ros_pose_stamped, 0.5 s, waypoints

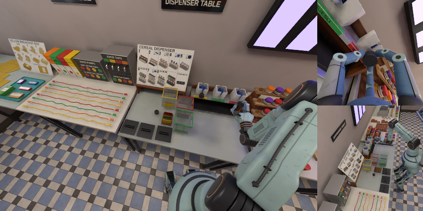R 435 -391 131, 95 -30 0, -26 -83 49, 30, tips 0 -22 146, 19 12 146, -21 12 146. Base. Camera 45 205 721, 58 -4 -81, -7 -100 0
pose: {position: {x: 0.4353, y: -0.3906, z: 0.1312}, orientation: {x: 0.705, y: 0.076, z: 0.647, w: 0.281}}
gripper: {position: 0.0299}
thumb: {thumb_x: 0.0000, thumb_y: -0.0218, thumb_z: 0.1456}
index: {index_x: 0.0192, index_y: 0.0116, index_z: 0.1460}
middle: {middle_x: -0.0215, middle_y: 0.0120, middle_z: 0.1459}
base: {forward: 0.0000, left: 0.0000, turn_left: 0.000}

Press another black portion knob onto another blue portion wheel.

pose: {position: {x: 0.4469, y: -0.3946, z: 0.1312}, orientation: {x: 0.705, y: 0.075, z: 0.647, w: 0.281}}
gripper: {position: 0.0144}
thumb: {thumb_x: 0.0000, thumb_y: -0.0084, thumb_z: 0.1395}
index: {index_x: -0.0009, index_y: 0.0015, index_z: 0.1349}
middle: {middle_x: -0.0003, middle_y: 0.0011, middle_z: 0.1348}
base: {forward: 0.0001, left: 0.0000, turn_left: 0.000}
